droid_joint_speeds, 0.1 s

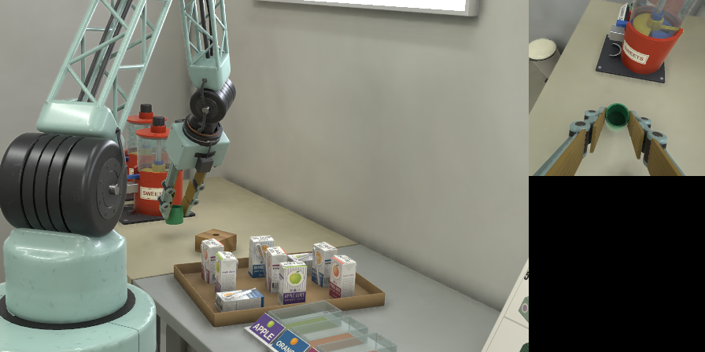R joints -11 42 116 91 22 47, 796 285 81, 28 44 -85, 85 -53 0, 43. Torso joints 157. Base. Camera -869 -736 625, 88 41 -23, 43 -90 3

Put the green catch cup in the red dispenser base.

[-0.55, -0.06, -0.08, 0.47, -0.79, 0.89, 0.81, 0.000, 0.000, 0.000, 0.00]
